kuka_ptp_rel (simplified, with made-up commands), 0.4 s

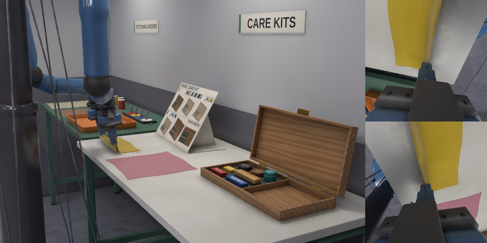R joints -38 -7 90 -7 -81 -19, 346 -44 49, 11 -7 -99, 83 -53 13, 2. L joints -12 2 81 3 -76 -111, 453 126 47, 11 -7 -99, -83 54 -13, 2. Torso joints 845. Base. Camera -1067 -1305 525, 83 53 -20, 54 -84 0

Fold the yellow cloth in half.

R: PTP_REL {A1 -9.04, A2 -1.04, A3 -3.17, A4 -2.23, A5 3.44, A6 10.05}
R: GRIP(3.6)
L: PTP_REL {A1 3.01, A2 -5.92, A3 2.34, A4 1.16, A5 4.75, A6 -3.53}
L: GRIP(3.5)
